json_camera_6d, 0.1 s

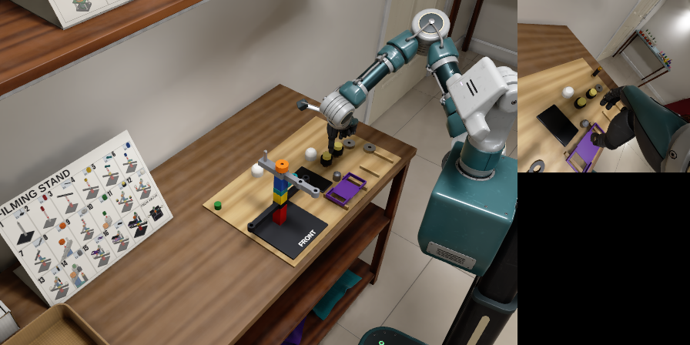R 230 -92 1561, -1 73 68, 39 -63 68, 58, tips 15 10 124, 24 83 125, 6 83 125, -10 40 66, -21 39 60. Base. Camera 1179, 1 -73 -69
{"arm": {"position": [0.230, -0.092, 1.561], "rotation": [-0.922, -0.269, 0.278, 0.387, -0.626, 0.677], "gripper": 0.058, "thumb": [0.015, 0.010, 0.124], "index": [0.024, 0.083, 0.125], "middle": [0.006, 0.083, 0.125], "ring": [-0.010, 0.040, 0.066], "little": [-0.021, 0.039, 0.060]}, "base": [0.000, 0.000, 0.000]}

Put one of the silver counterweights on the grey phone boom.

{"arm": {"position": [0.268, -0.096, 1.613], "rotation": [-0.947, -0.224, 0.231, 0.322, -0.642, 0.696], "gripper": 0.058, "thumb": [0.015, 0.010, 0.124], "index": [0.024, 0.083, 0.125], "middle": [0.006, 0.083, 0.125], "ring": [-0.010, 0.040, 0.066], "little": [-0.021, 0.039, 0.060]}, "base": [0.000, 0.000, 0.000]}
